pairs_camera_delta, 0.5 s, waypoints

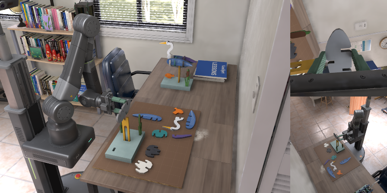R -103 52 1300, 90 19 -39, -8 -81 -57, 58. Base. Camera 952, -3 -85 -52

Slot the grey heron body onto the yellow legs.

position x=-1 y=+23 z=+14 rotation rx=-3.9 ry=-1.6 rz=+3.1 grip=-10 | base forward=+0 left=+0 turn_left=+0.0
